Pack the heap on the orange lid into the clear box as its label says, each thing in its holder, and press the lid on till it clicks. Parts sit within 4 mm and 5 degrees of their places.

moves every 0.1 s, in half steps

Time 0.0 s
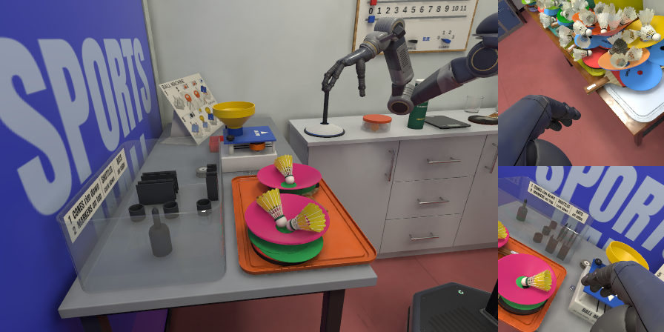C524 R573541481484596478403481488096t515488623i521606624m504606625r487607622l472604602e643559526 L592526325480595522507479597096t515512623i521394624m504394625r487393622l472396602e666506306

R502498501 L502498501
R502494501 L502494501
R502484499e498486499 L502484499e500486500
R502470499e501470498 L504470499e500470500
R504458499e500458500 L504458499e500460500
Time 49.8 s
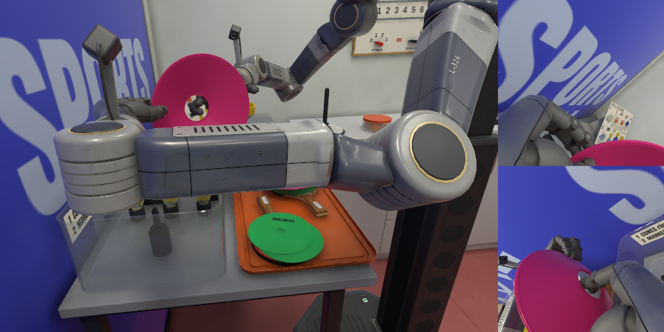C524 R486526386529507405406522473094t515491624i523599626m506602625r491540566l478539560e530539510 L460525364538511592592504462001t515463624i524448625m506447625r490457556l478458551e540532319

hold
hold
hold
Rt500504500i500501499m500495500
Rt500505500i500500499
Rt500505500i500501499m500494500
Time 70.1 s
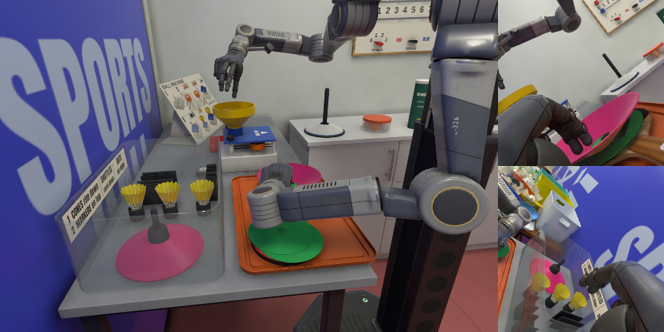C524 R482538481482593467479464409096t515491624i524602625m507602625r490541565l478539559e566512542 L520595423516574565486567427018t515471624i523437625m507439625r490460566l478461560e576562349

Lt500496500i500505500m500505500
Li500505500m500505500
Lt500496500i500505500m500505500
Lt500496500i500505500m500505500
Lt500496500i500505500m500505500
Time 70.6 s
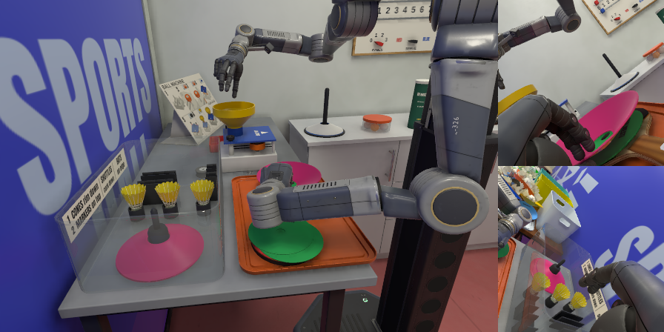C524 R482538481481593467479464409096t515491624i524602625m507602625r490541565l478539559e566512542 L520595423516574565486567427005t515466624i524445626m507447626r490460566l478461560e576562349

Lt500496500i500505500
Lt500499500i500501500m500502499
Lt500495498i499502499m499503498r500500499l501500499
Lt501490497i499503498m499505497r500500497l501500497
R504494487496500491500 L502484499t501489496i499504498m499506497
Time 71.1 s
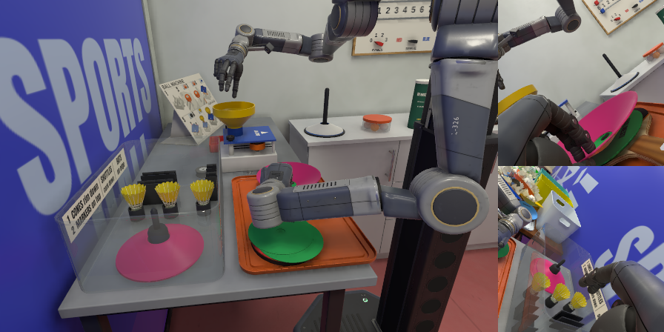C524 R482538481482593467478464409096t515491624i524602625m507602625r490541565l478539559e566512542 L520594423516574565486567427001t515464624i523447625m506448625r490460564l479461558e576562349

R506488464486500469500 L502450499t501489497i499505498m500507497r500500497l501500497e504498495
R506484450478500452500 L503426497r500500497e504498493
R506484450478500448500 L501418496501500502500t501491497i499505498l501499498
R506484456479498448500e446488493 L499416496505502510500i499506498m499506497r500500497l500500498
R507486462482498447500e445486490 L498412491512506522500
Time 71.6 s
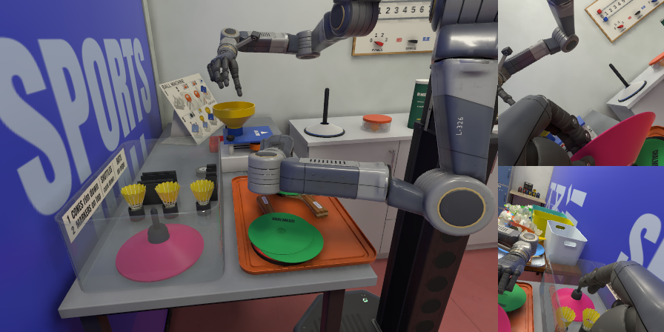C524 R484534468524583450461461416096t515491624i524602625m507602625r490541565l478539559e553508541 L519574422512573567481568429000t516461623i524447625m507449626r490460560l479461554e577562348

R504488464484498446500e444498484 L495414482517508534500t500493498r500499497l500500498
R505488462486496446500e448520477 L487420471521508543500
R507488462489496445500e452532472 L485426465524508546500
R505486462491496443500e457536469 L489430459524508546500i499505498r500499498l500499499
R507486462493496444500e460538466 L493434459524508548500
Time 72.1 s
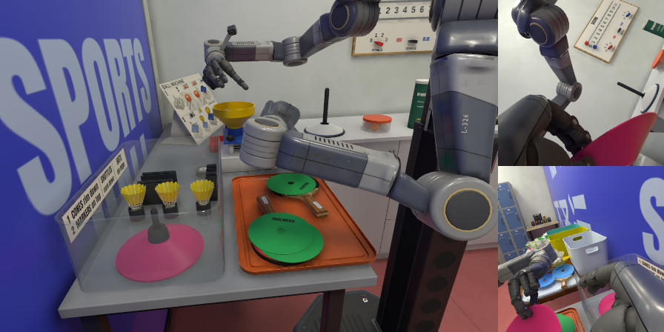C524 R487529458564553444447477418096t515491624i524602625m507602625r490541565l478539559e540513535 L515552414489559580447565445000t515462623i524448625m507449626r490459557l478460552e573560343

R507486460495494445500e462530466 L496436457524506548500
R507486460497492445500e464526467 L498436458522504548500r500498499l500499499
R510484459499492444500e466524467 L500432456522502548500
R511482453504492443500e470526466 L499428454522502548500
R512478449505490445500e470520466 L498424449519502549500
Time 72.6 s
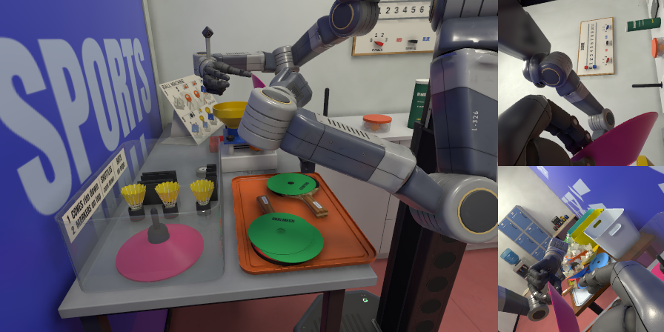C524 R490523447586511450449507414096t515491624i524602625m507602625r490541565l478539559e531521526 L513531402470531590419542458000t515462623i524448625m507449626r490457556l478459551e572558338

R514474444509488446500e471518465 L498418448518502547500
R517468434514486446500e469514464 L498414448516500540500
R517472440512490458500e473512469 L499430458511500528500
R509484469506496479500 L502464480
L503490497503500503500
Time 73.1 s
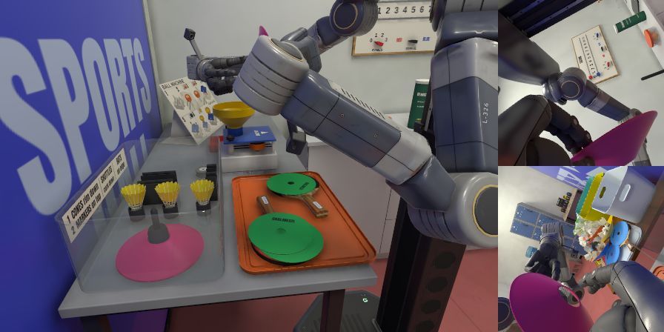C524 R492516434589484457463530412096t515491624i524602625m507602625r490541565l478539559e525525518 L512514391464514592411523462000t515462623i524448625m507448626r490457556l478459551e566553330

R503498503 L503500503502500501500
R503500503 Lm499507496r499500500
R509502492498496499500
R524506476494486498500
R535508466495482496500
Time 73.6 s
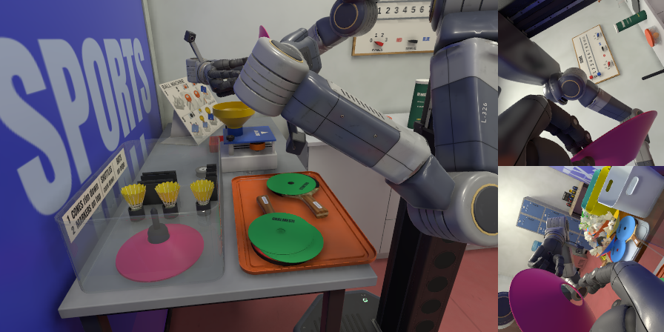C524 R496517432591482463469528409096t515491624i524602625m507602625r490541565l478539559e524526516 L512515392464513592410523462000t515462623i524448625m507449626r490457556l478459551e567553330

R535504471495486496500
R535498479496492499500
R533496487498496499500e506504502
R532494490e509506505
R529494492e515520498
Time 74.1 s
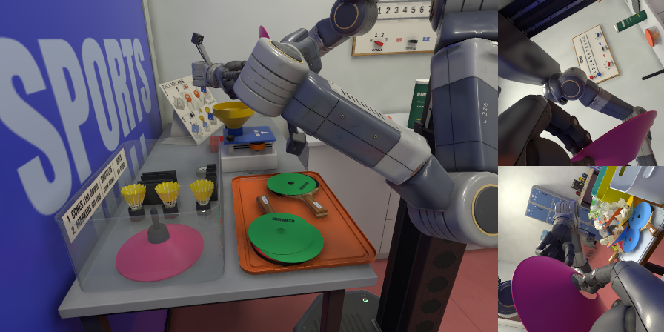C524 R505517427593480469475526407096t515491624i524602625m507602625r490541565l478539559e525529515 L512515392464513592410523462000t515462623i524448625m507449626r490457556l478459551e567553330

R523494492e515524492
R514496496e508514494
hold
hold
L502498501
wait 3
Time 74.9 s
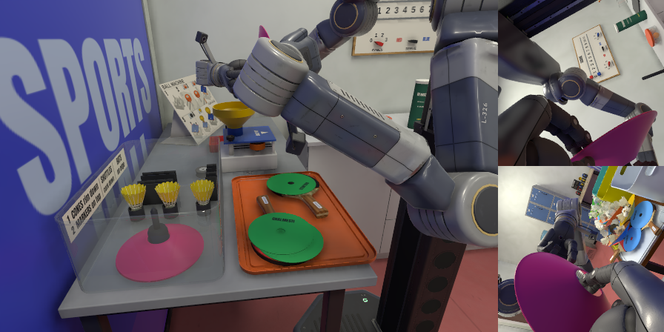C524 R507516426593480469475526407096t515491624i524602625m507602625r490541565l478539559e527532514 L512515392464513592411524462000t515462623i524448625m507449626r490457556l478459551e566553330

R503500503
hold
R502500501
hold
Rt500504500i500497500m500497500 Lt501493497i499504498m499508495
Rt500505500i500495500m500495500
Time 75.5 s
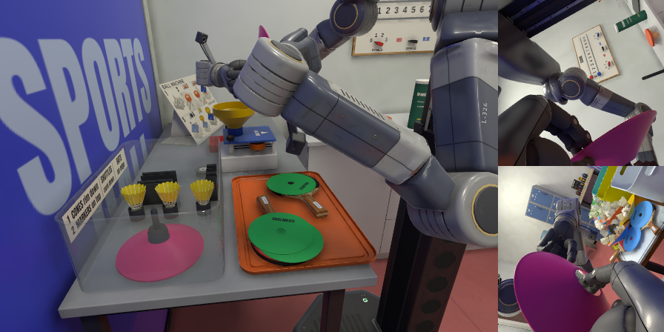C524 R507516426593480469475526407091t515494624i523600626m507600625r490541565l478539559e527532514 L512515392464513592411524462000t515462623i524448625m507449625r490457556l478459551e566553330

Rt500505500i500496500
Rt500505500i500496500m500495500
Rt500505500i500496500m500495500
Rt500505500i500496500m500495500
Rt500505500i500496500m500495500
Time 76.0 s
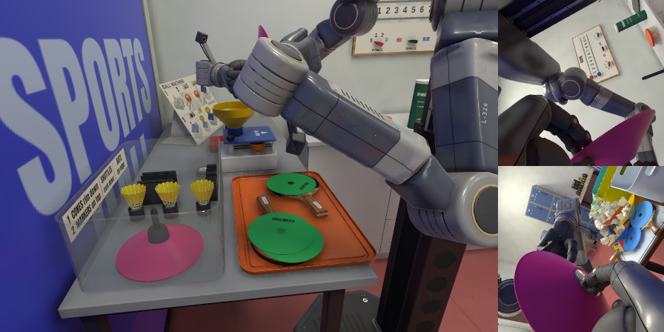C524 R507516426593480469475526407076t515502624i523593626m507592625r490541565l478539559e527532514 L512515392464513592411523462000t515462623i524448625m507449625r490457556l478459551e566553330

Rt500505500i500496500m500495500
Rt500499500i500496500m500495500
Rt500501500i500501500m499500500
Rt500506500i500499500m500499500
Rt500512500i500497500m500497499r500500498l501501498
Rt501513500i500494500m500495499r500500497
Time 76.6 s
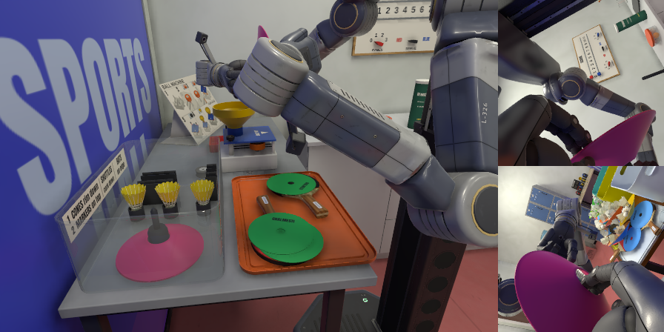C524 R507516426593480469475526407070t515505624i523591625m507589625r490541565l479539559e527532514 L512515392464513592411523462000t515462623i524448625m507449625r490457556l478459551e566553330

Rr500500497l501500497
Rt501512500i500492500m499493500r500500497l500500498
Rr500500497l500500498
Rr500500497l500500498
Rr500500497l501501498 Lt501494499i499503499m499506497
